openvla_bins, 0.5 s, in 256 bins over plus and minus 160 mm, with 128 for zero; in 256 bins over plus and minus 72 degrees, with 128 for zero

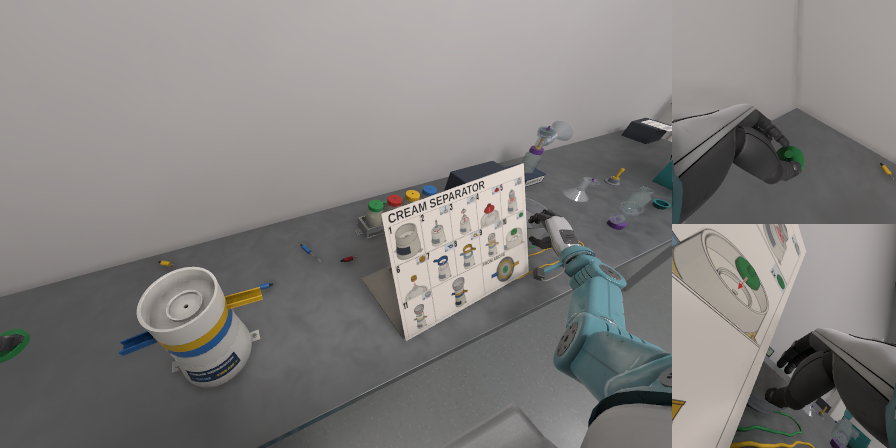R 565 17 767, 9 -1 100, 8 -100 -1, 36, tips 15 21 125, 21 72 126, 4 72 125. L -487 168 383, -3 16 99, 100 -3 4, 16, tips 15 -26 124, 15 -69 126, 7 -45 63. Base. Head -23 43. Camera 605, 0 -73 -68

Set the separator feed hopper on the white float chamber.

127 135 135 128 128 128 93 128 129 128 128 128 128 128 128 128 128 128 128 128 128 128 3 128 128 128 128 128 128 128 128 128 128 128 128 128 128
